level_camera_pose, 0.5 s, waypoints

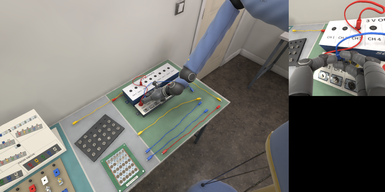R -27 853 645, -66 70 29, 62 28 74, 0, tips 0 -11 160, 15 17 163, -15 -1 157. Base. Camera 921, -3 79 62, 100 4 0
R493713411434570529562528574000t500500500i500500500m500500500 B500500500

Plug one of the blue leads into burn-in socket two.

R493714411434570529562528573000t500521483i500475485m500491494
